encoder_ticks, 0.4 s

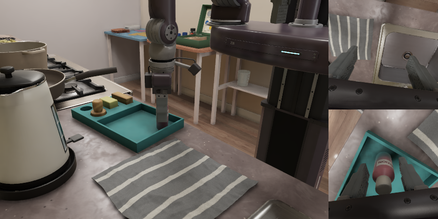R joints -4 33 32 114 3 0 41, 341 -169 969, 0 0 -100, 64 77 0, 58. L joints 1 -1 13 114 0 54 -1, 365 195 1248, 0 0 -100, 0 100 0, 94. Torso joints 873. Base. Camera 759 354 1276, -58 -71 -41, -78 63 0
2003,2425,2417,3350,2086,2048,2512,58,2060,2037,2198,3343,2047,2663,2036,94,873,0,0,2048

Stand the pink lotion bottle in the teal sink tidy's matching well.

2001,2426,2415,3351,2086,2049,2513,31,2060,2037,2198,3343,2047,2663,2036,94,873,0,0,2048
